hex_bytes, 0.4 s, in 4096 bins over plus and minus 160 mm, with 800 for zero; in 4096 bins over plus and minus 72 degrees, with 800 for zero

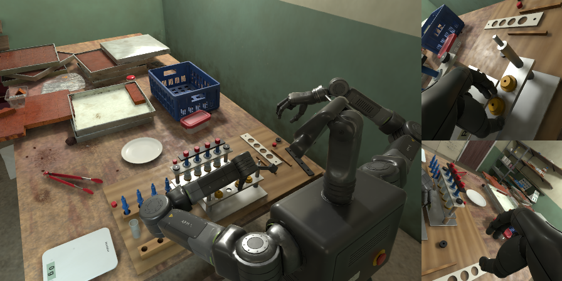R 315 616 930, -34 94 6, -92 -34 17, 40, tips 14 20 124, 24 75 126, 6 75 125, -10 40 66, -21 39 59. L 116 792 733, -5 100 1, 0 1 -100, 40, tips 15 -19 124, 24 -75 125, 7 -74 125, -10 -41 63, -21 -39 57. Base. Camera 886, 0 62 78, 100 -1 0

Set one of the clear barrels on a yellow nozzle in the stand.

8008008008008008009468008008008008008008008008008008008008008008007B281B65E80080080093F8008008008008008008008008008018068217FC80581C800800800
